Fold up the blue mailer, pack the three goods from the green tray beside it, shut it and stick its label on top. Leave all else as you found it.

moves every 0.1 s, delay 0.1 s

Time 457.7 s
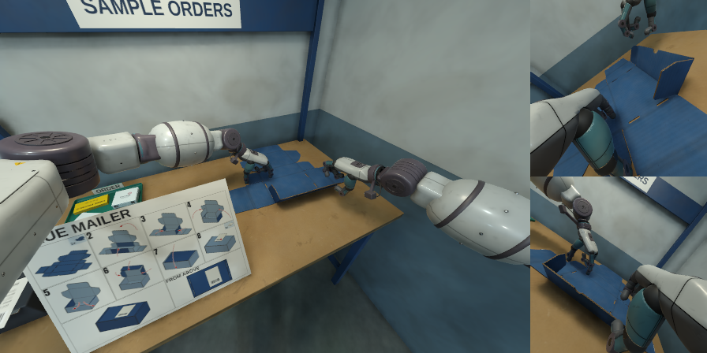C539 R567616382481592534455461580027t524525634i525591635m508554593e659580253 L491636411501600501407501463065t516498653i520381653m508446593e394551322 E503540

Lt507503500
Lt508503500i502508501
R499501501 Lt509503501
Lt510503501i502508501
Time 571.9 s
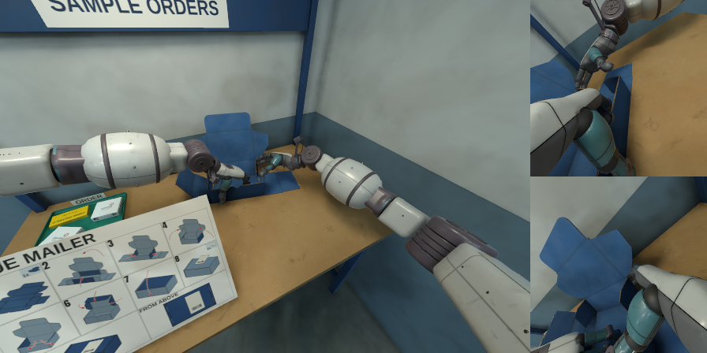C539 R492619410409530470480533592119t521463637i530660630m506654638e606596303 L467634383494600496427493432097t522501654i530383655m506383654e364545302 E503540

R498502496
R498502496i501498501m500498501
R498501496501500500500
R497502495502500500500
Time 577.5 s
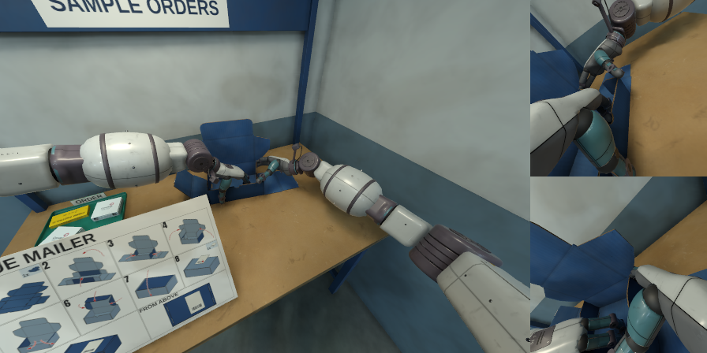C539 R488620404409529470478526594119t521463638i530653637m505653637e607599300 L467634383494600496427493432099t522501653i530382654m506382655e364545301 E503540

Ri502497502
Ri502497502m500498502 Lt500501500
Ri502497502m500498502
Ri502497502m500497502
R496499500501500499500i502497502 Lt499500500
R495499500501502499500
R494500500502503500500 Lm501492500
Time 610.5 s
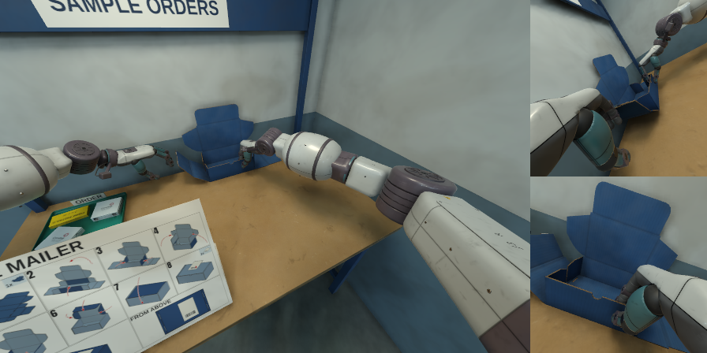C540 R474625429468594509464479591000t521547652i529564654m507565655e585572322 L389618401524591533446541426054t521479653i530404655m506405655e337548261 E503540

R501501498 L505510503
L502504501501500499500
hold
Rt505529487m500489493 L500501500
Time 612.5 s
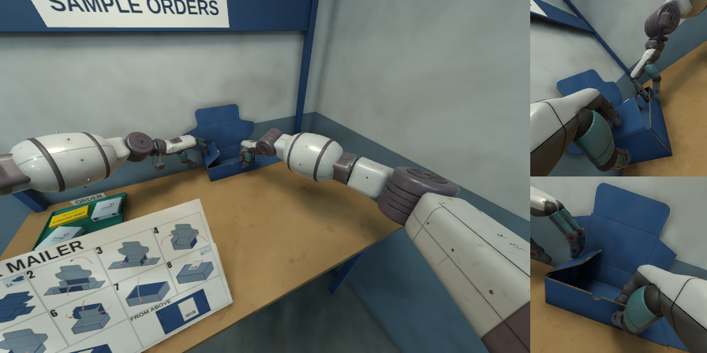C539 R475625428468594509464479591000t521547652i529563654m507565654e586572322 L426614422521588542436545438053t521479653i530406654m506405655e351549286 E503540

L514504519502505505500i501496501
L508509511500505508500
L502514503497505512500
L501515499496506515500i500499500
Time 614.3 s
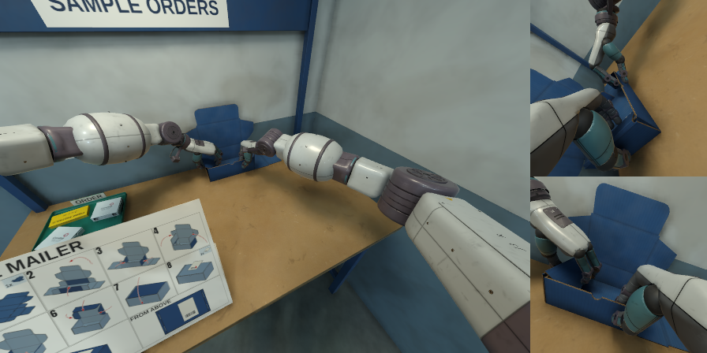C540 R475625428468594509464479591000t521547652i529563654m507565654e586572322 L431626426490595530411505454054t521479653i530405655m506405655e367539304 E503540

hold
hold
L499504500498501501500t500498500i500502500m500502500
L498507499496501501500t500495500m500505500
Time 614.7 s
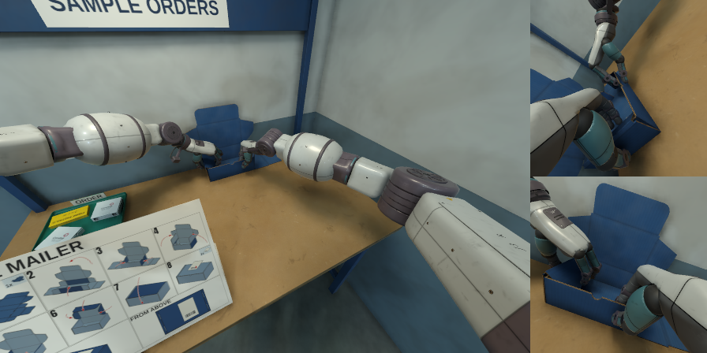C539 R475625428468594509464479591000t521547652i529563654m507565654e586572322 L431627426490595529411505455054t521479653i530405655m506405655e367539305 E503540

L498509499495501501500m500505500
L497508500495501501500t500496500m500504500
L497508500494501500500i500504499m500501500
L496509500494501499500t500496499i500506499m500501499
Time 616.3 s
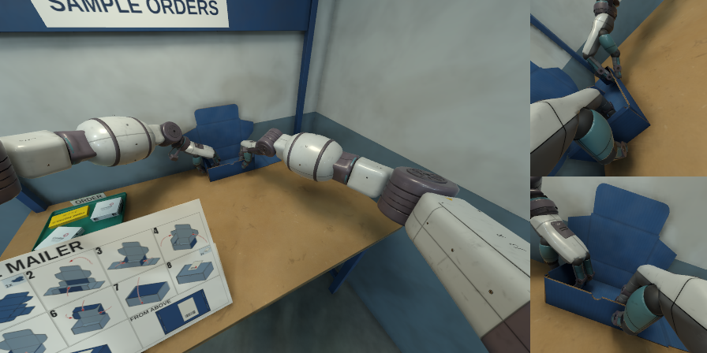C540 R474625428468594509463479591000t522547652i529563654m506565654e586572322 L428633424492598516410500456031t522463653i529411655m506413655e371545307 E503540

L497500499t502482494i500517496m500510497
L497501499t503474490i500521494m500512496
L497500499t502478492
L499498500t502479492i500518494m500510497
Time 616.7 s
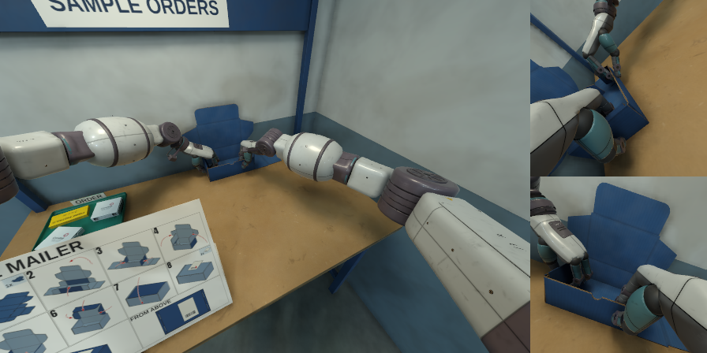C540 R475625428468594509463479591000t522547652i529563654m506565654e586572322 L427634424492598516410500456013t522454650i530420653m506420653e370545307 E503540

L501497500i500517495m500509498e501495502
L501496500m500509498
L501496500t503481493i500516495m501509497
Lt503479493i499516495m501509497
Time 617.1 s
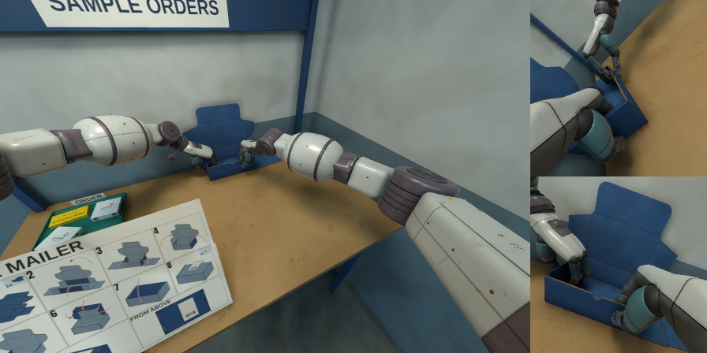C540 R475624428468594509464479591000t522547652i529563654m506565654e586572322 L427632424492598516410500456009t522453650i530423653m506423653e370543307 E503540

Li499516495m501510497
hold
hold
Lt503484494i500513495m500508496
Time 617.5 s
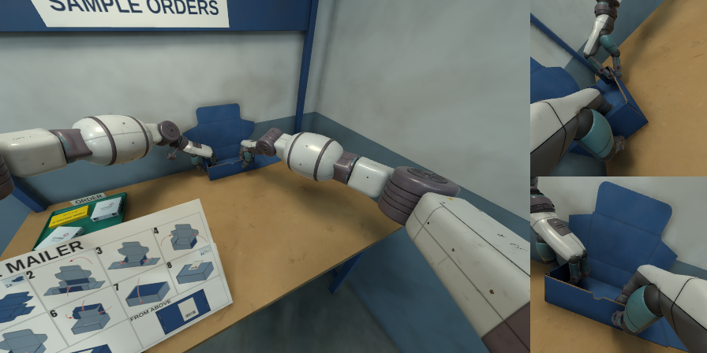C540 R475624428468594509464479591000t522547652i529563654m506565654e586572322 L427632424492598516410500456008t522453651i529424654m506424654e370543307 E503540

Rt505528489m500490495 Lt503482493i500514495m500509496
Lt503479492i500516495m500510496
Lt503478491i500516494
Lt504477491i500518494m500511496
Lt504476491
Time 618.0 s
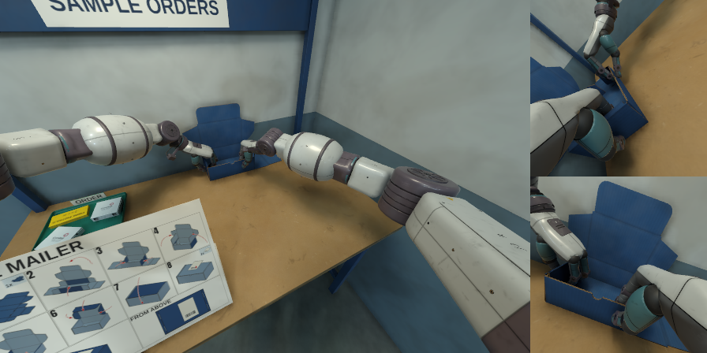C540 R475624428468594509464479591000t521547652i529563654m505565654e586572322 L427632424492598516410500456007t522452651i530425654m506425654e370543307 E503540

L501502500
L501504500
L501506501
L500506501
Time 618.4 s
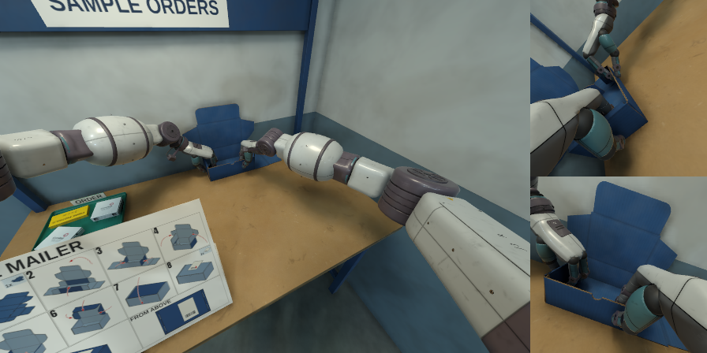C540 R475625428468594509464479591000t521547652i529563654m505565654e586572322 L427634424492598516410500456006t522452651i530426654m505426654e371544307 E503540

L500505500
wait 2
Rt504522492i500484493m501493497 Lm501510495
Rt501507498i500494498m500498499
Rt500499500i499500500m500501500
Ri498501500
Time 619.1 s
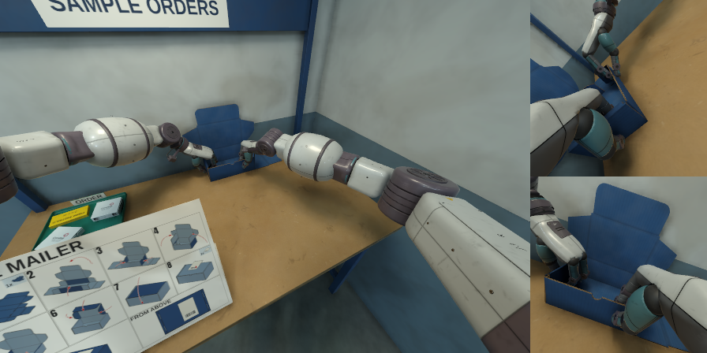C539 R475625429468594509464479591000t521546653i530564655m505565655e586572322 L427634424492598516410500456005t522451651i530426654m506426654e370544307 E503540

Rm500501500
Rt501500500i500501500
Rt500498500i500503500m500503500
Rt501493500i500510500m500508500
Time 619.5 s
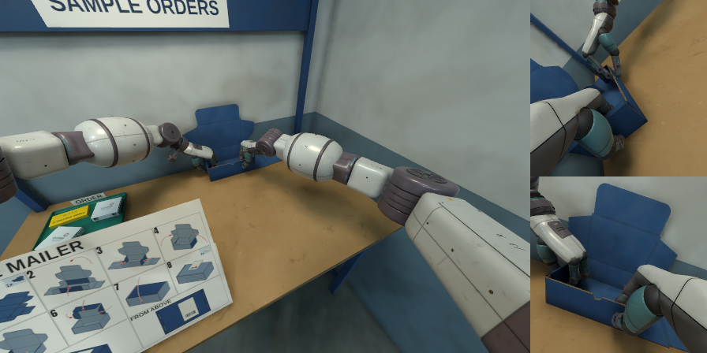C539 R475625428468594509464479591002t521544653i529566655m505567655e586572322 L427634424493598516410500456005t522451651i530426654m506426654e371544307 E503540

Rt501488500i501515500m500512500
Rt500488500i501514500m501513500
Rt500489500i501512500m501512500
Rm501508500
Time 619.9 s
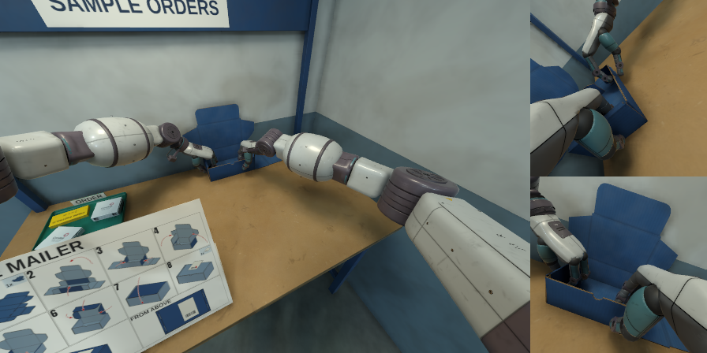C539 R475625428468594509464479591027t521533653i530581655m505580655e586572322 L427634424493598516410500456004t522451651i530426654m506426654e371544307 E503540

Rt500497501
Rt500500501
Rt500502500
hold
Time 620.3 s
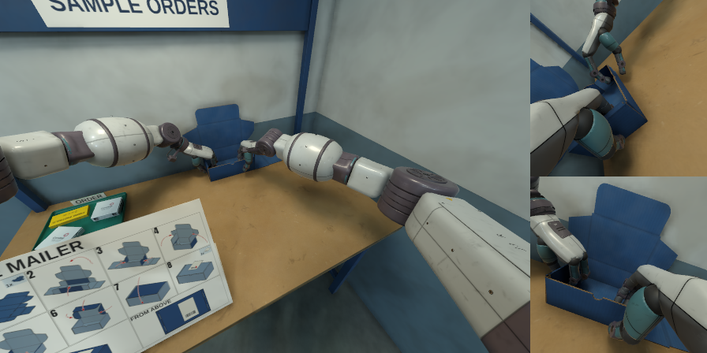C539 R475625428468594509464479591036t521529653i530586655m506586655e586572322 L427634424493598516410500456004t522451651i530426654m506426654e371544307 E503540

R500499500
R500490500499499500500
R501480499499498500500
R502473499499497499500 Lt504479491i499516493m501511494
R502474498498497499500
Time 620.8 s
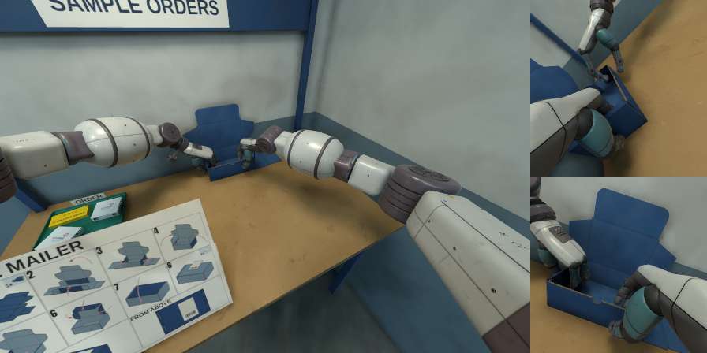C539 R475620428468594508462479590036t521530653i530586655m506586655e587569323 L427634424493598516410500456004t522451651i530427654m506426654e371544307 E503540

R501473497498497499500e504482503
R502474494499497499500e507483502
R507475486500496498500e516484498
R513481476500496497500e525487494 L500503500
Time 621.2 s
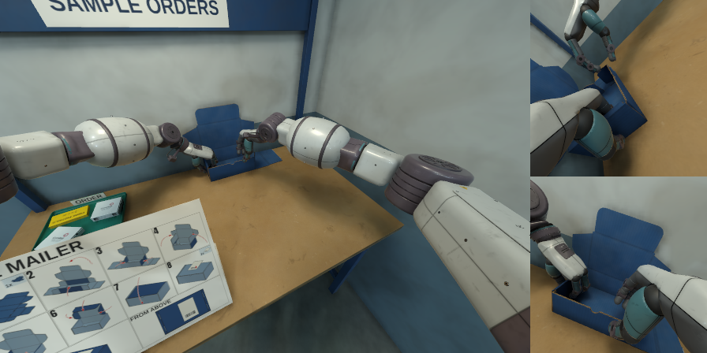C540 R476608425470595506458481589036t521530653i530586655m506586655e590562323 L427634424493598516410500456004t522451650i529427653m507427654e371544307 E503540

R517484469501496496500 L501503498
R518489465502496496500 L503503495500501500500
R518491463502495496500 L505503489500502500500
R518491462502495495500 L507503483499502501500
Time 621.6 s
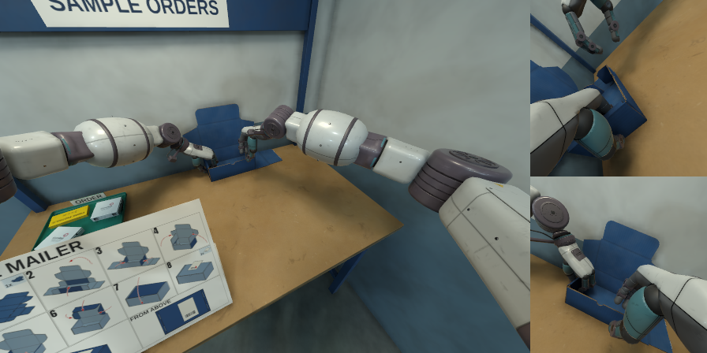C540 R483602413474596507452481586036t521530653i530586655m506586655e604559318 L428634423493598516410500457003t522450650i529427653m507427653e369544306 E503540

R518490462502496495500e531489486 L509503477499503501500e490493491
R519490462502496495500 L511503472500504500500e487494489
R519491464502493495500 L512503468500504500500e486494488
R516493466502491495500 L514503466499505500500e486493486
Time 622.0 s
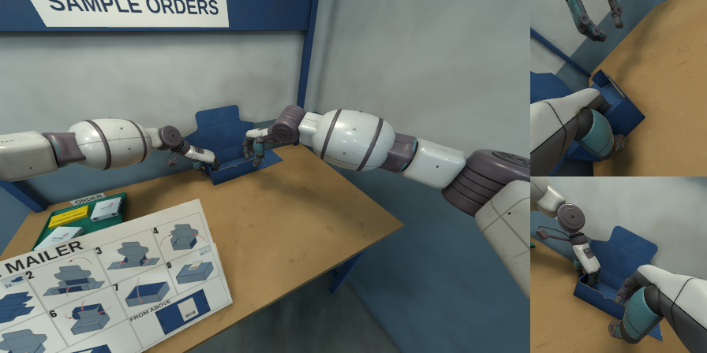C540 R490598397481598510446481582036t521530653i530586655m506586655e616555312 L432634413493598517408500461003t523450650i529425654m507428653e365541302 E503540

R512494474502488495500 L515503464499505500500e487494487
R509497481502486495500 L516503463499505500500e487495487
R506499489503486495500 L516503464500506500500e487495486
R503500492503486496500 L515503465499506500500e489496488
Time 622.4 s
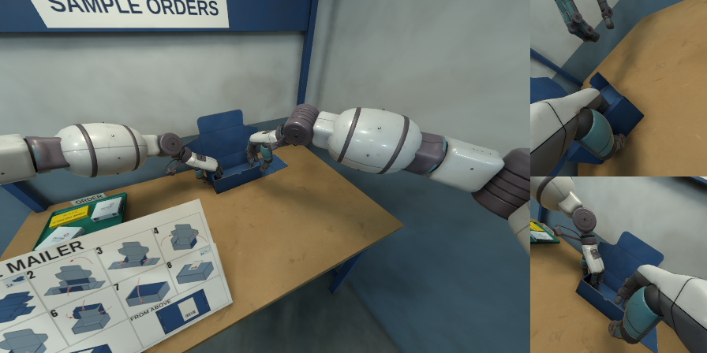C539 R496596387486598511431482571036t521530653i530586655m506586655e622552309 L439634399494598517406500467003t523450650i529425654m507429652e359538297 E503540

R502498495502485497500 L514503467499505500500e491497490
R502501496502485497500 L513503470499504500500e493497492
R502500497503486497500 L511503475499504500500t502481493i500519493m500507497e494497493
R502500496503486496500 L509503479e495498494
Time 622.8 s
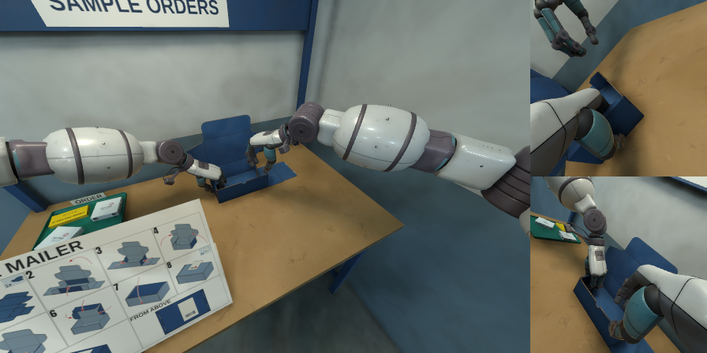C540 R497596385488598513418483554036t521530653i530586655m506586655e623550308 L445634387495598517404500473003t523450650i529425654m507429652e356536293 E503540

R502501496502486496500 L506503485499502500500e496500495
R501500496502486497500 L504503490e499500499
R501501498501491498500 Le499501499
L500504498
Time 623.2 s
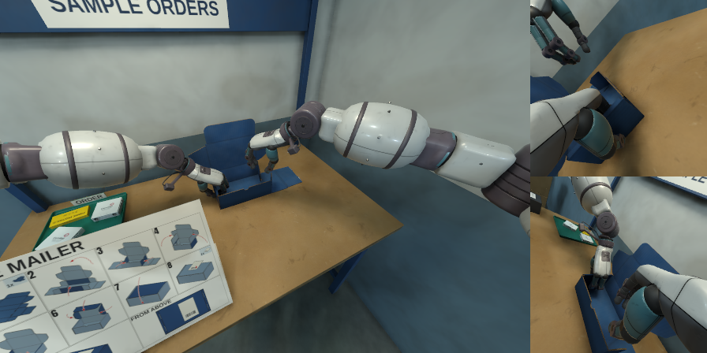C539 R497596383490598515408486536036t521530653i530586655m506586655e623550309 L448634382495598517403500475003t523450651i528426654m506429653e355536292 E503540

hold
hold
hold
hold
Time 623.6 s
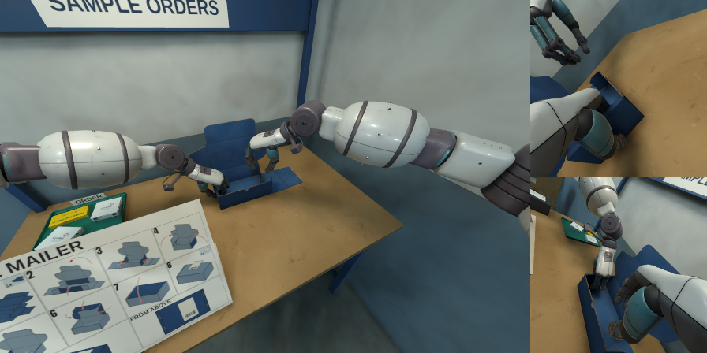C540 R497596383491598515408486536036t521530653i530586655m506586655e623550309 L448634382495598517403500476003t523450651i528426654m506429653e355536292 E503540

Rt500498500i500502500m500499499
Rt500489502i498513502m500490493
Rt499475502i495528502m501474473
Rt500465500i493537499m502472454
Rt501472498i494526497m502482454
Rt501479496i496516496m501496470 Lt501481492
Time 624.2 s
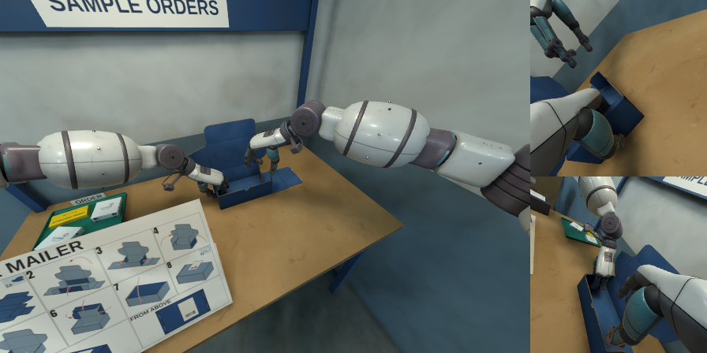C540 R497596383491598515408486536067t521501655i524619656m507557617e623550309 L448634382495598517403500476003t523450651i528426654m506429653e355536292 E503540

Rm501497487
Rm500498492
L499503499500501500500
Rm500500497
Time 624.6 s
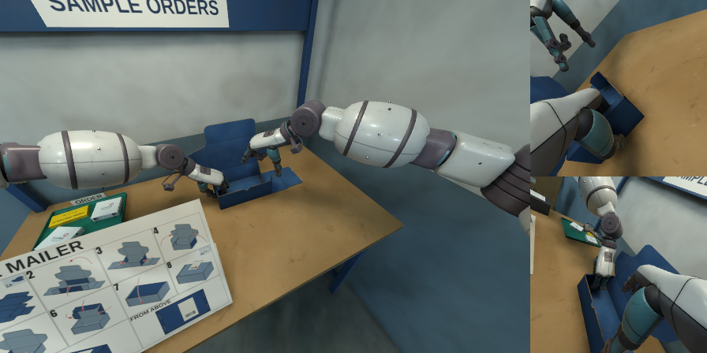C540 R497596383491598515408486536084t522487652i522629653m508554595e623550309 L448634382495598517403500476003t523450650i528426654m506429653e355536292 E503540

hold
R497501501500498500500t500509502i500497501 L499504499500499500500
R491504504501495501500t500513502i500494502 L500504499502497501500
R485506506501492501500t500515501i500491501 L500503499504495502500
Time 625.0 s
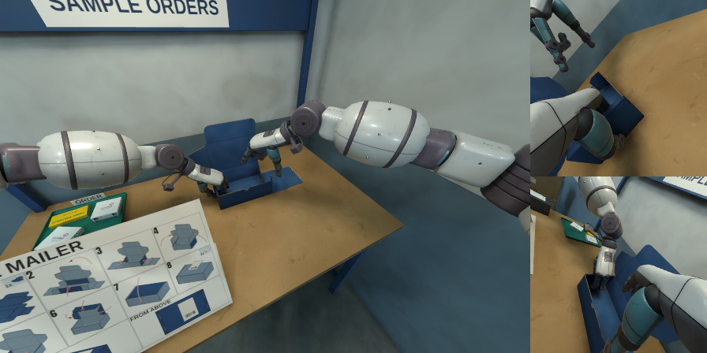C539 R497596383490598515407486534080t522490652i522628653m508554593e621551310 L448634382496598518403500475003t522450650i528426654m506429653e355536291 E503540

R482507507501491502500t500513500i500489501 L501503499504495502500e501489500
R482506507501491502500t500511500i500490500 L501503499504495502500
R483507508501491501500t500510500i500490500 L501503500505495502500
R483507507501491501500t500509496i500490500 L501503499505495502500e498499498
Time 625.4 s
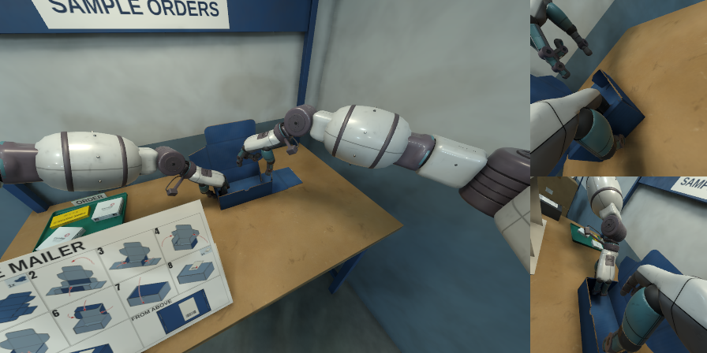C540 R490600387486598515404483522057t522507653i522614655m508554593e615556314 L448635382491597523405499468003t522451651i528427653m506428653e355532292 E503540

R482506507501491502500t501510489i500489496 L501503500505495501500
R483507507501492502500t502511483i501489490e482510509 L501502500505495501500
R482504508501491502500t502507486i502490485 L501502500505495502500
R483506508501491501500t501504490i502491484 L501502500504496502500
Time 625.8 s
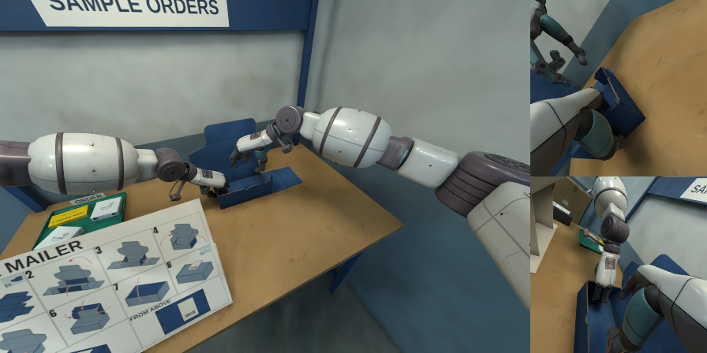C540 R482601389482597514402481509035t523521640i523598648m508554593e607559317 L449634381488595529408500462003t521452651i529428653m506428653e354532290 E503540

R482508507501491501500t500503496i501497492
R482507507501491501500t500502498i500499498 L500501501501499500500t503479492i501515494
R483506507501491501500t500505499i500499503m500500499
R483506507501492502500t500499500i500499498m500501500
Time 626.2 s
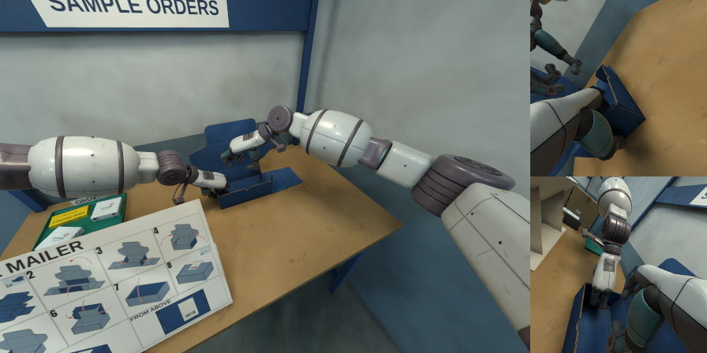C540 R475604392479597512402479495028t524525634i524593637m508554593e597564320 L449634382486594531409500459004t521452651i529428653m506428653e354533290 E503540

R483506507501492502500t500499502i500499500e477506507
R483506507501491501500t500503501i501494498m500500498e475504508
R482506507501491501500t500499499i500501498m500499500e473504508
R482507507501491501500t500500499i500500499
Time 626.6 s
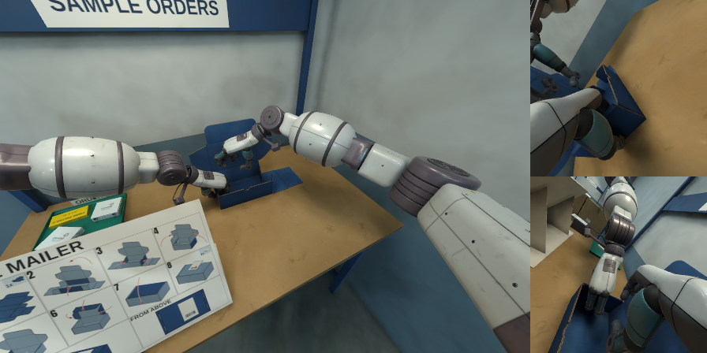C540 R467606394475596511404477483025t524527635i525589637m508555592e586567323 L449634382486594531409500459004t521452651i530429653m506428653e354533290 E503540

R482506508502491501500t500500499i500501499m500500501
R482508507501492501500t500499500i500501500
R483510505501493501500
R485511503501494501500t500499500i500501500 L500502500
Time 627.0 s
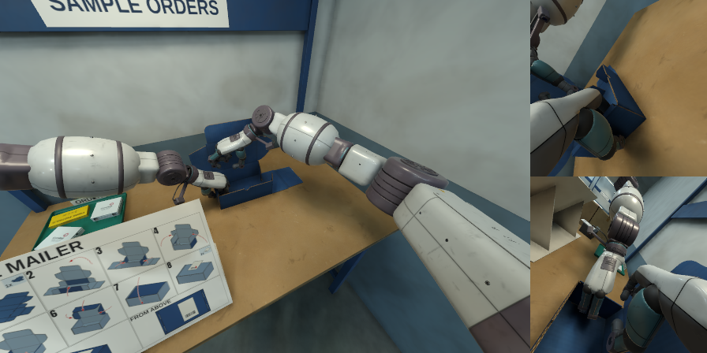C540 R460609397473596509407476471026t524526634i525591635m508554593e575569326 L449634382486594531409500459004t521452651i530428653m506428653e354533290 E503540

R487512501501496501500
R490512499
R492513498
R494511498e497502500
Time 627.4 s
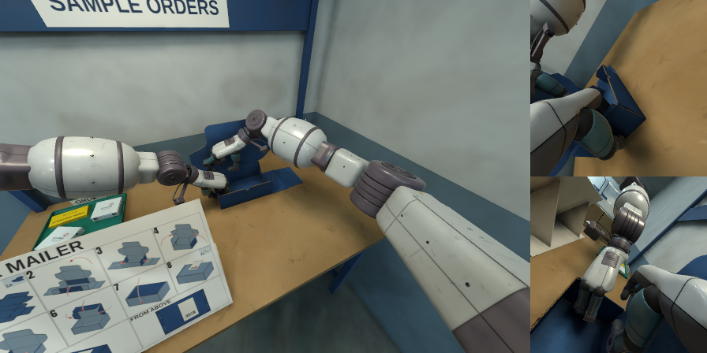C540 R455614397471595508409475466027t524525634i525592635m508554593e569572326 L449634382486594531409500459004t521452651i530429653m506428653e354533290 E503540

hold
hold
hold
Lt504478491i499514494m500509495
Lt503485495i499510496m500507496
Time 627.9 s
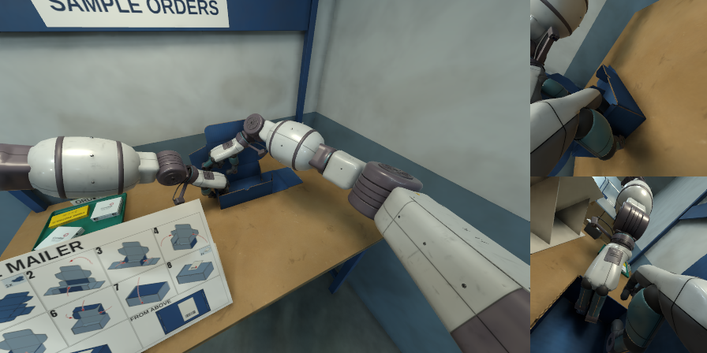C540 R454616397471595508409475466027t524525634i525592635m508554593e569572326 L449634382486594531409500459004t521452651i529428653m506428653e354533290 E503540

Lt502490497i499507497m500505497
Lt502493498i500505498m500504498
Lt502495499i500503499
Lt502496499m500503499
R500501500 Li500501500m500502499
R500506500 Lt501494499i500502500m500503499
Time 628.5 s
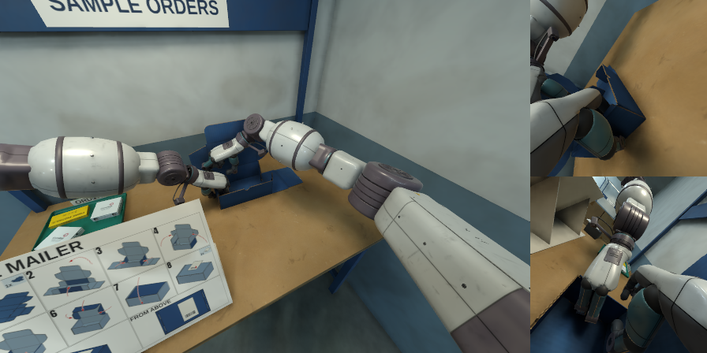C540 R454616396471595508409475466027t524525634i525592635m508554593e569572326 L449634382486594531409500459006t522454652i529428653m506428653e354533290 E503540

R501511500500499500500 Lt501495499
R501513500
R500511500
R500509500
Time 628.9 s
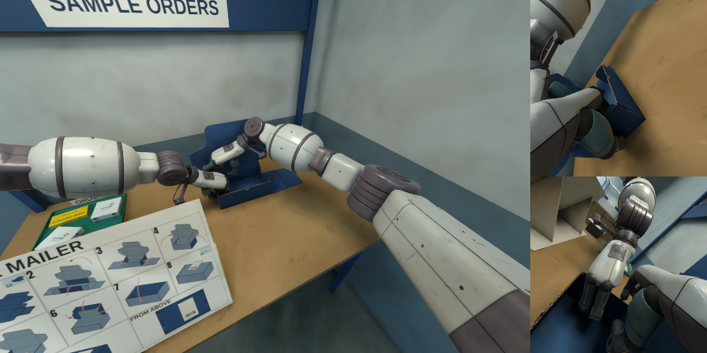C540 R454620396471595508409475466027t524525634i525592635m508554593e568574325 L449634381486594531409500459006t521454652i529428653m506428653e354533290 E503540

R500510500
R500513500
R500516500i500499501
R500519500i500499502 Lt502495499
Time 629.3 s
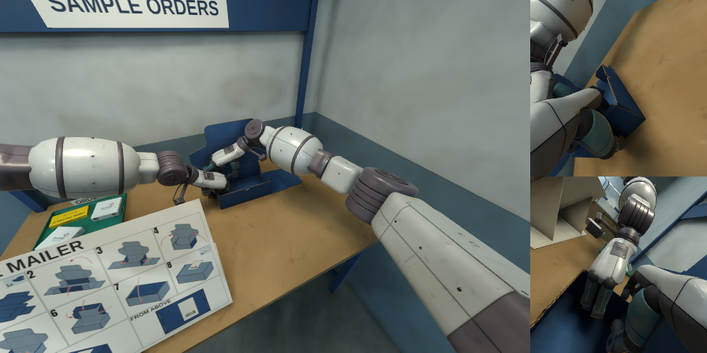C539 R454621397470595508410474466027t524525634i525592633m508554593e568576325 L449634382486594531409500459006t521454652i530427654m506427653e354533290 E503540

R500521500
R500521500i499498504
hold
Ri499497506
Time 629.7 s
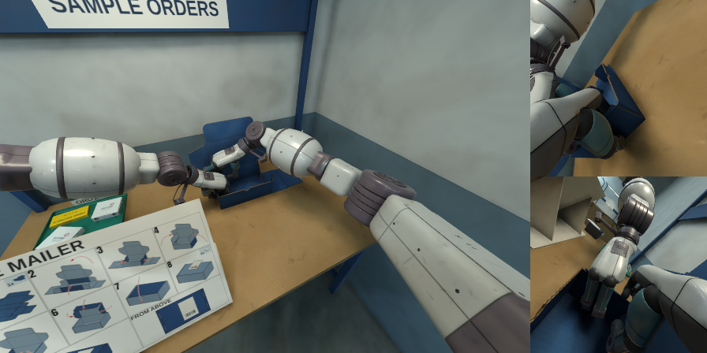C539 R454622397468594507410472466028t524525634i525593632m508554593e567577325 L449634382486594531409500459006t521454652i530427654m506427653e354533291 E503540

hold
hold
hold
R500514501i500497506 Lt502496499m500503499
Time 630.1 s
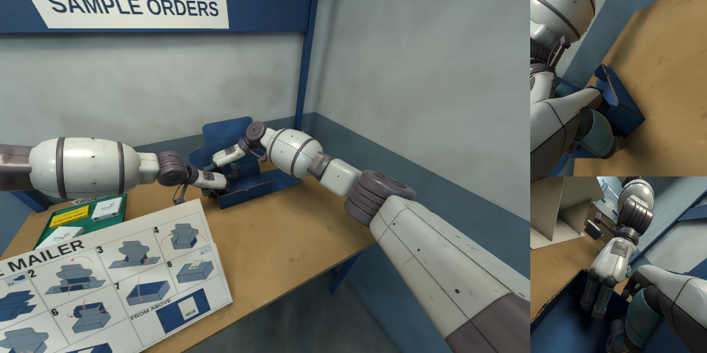C539 R454621397467594507410471466028t524525634i525592634m508554593e567577325 L448634382486594531409500459006t521454652i530427654m506427653e354533291 E503540

R500507501e502492502 Lt501499500i500501500m500501500
R499500501 Lt500500499i500499500m500499500
R499490501i500499501 Lt500499499m500498500
R499484500 Lt500499499i500497500m500497500
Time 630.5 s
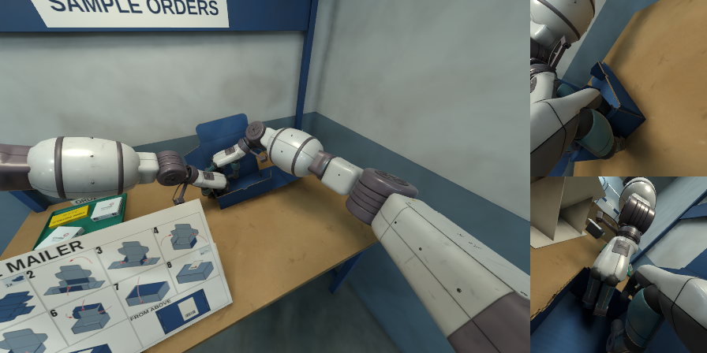C540 R454621396470595507410474466025t524525634i525588639m508554593e569575325 L449634381486594531409500459008t522456653i529428653m506428653e354533290 E503540

R499483500i499502499 Lt499500500
R500489500i500502497 Lt499503500i500496500m500496500
Ri500502497 Lt499508501i500493501m500494501
Lt500508501i500492501m500494501
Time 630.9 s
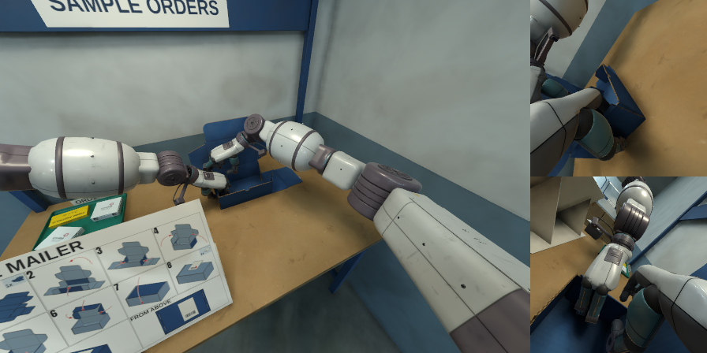C540 R454616396471595508409475466026t524525634i524590637m508554593e569572326 L449634382486594531409500459013t521457652i530424654m506424653e354533290 E503540

Ri500501499 Li500492501
Lm500499500
Li501496501
Lm500501500
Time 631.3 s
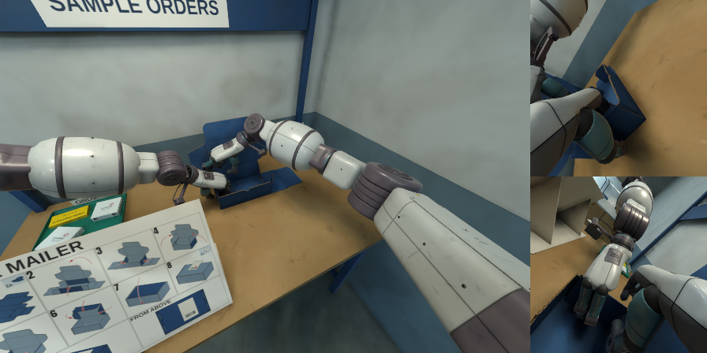C540 R454616396471595508409475466027t524525634i525591635m508554593e569572326 L449634382486594531409500459026t521464653i530416654m506419654e354533290 E503540

R500502500 L500501500
R499506500
R498510499 Li500499500m500502500
R498510499
R499509500
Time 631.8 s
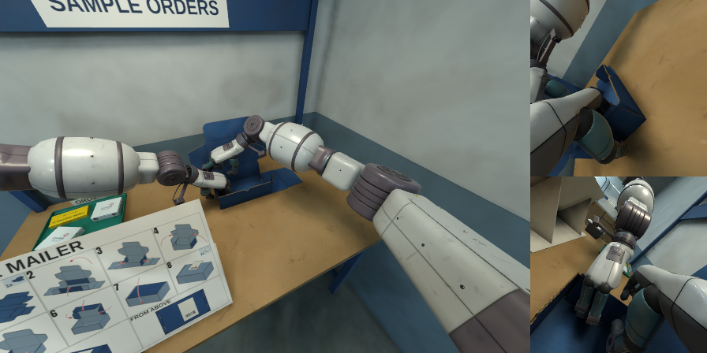C540 R454618396471595508409475465027t524525634i525591635m508554593e568574325 L449634382486594531409500459026t521464653i530416655m506419655e354533290 E503540

R500507501 Li500500501
R500507500
R500506500
Li500501500
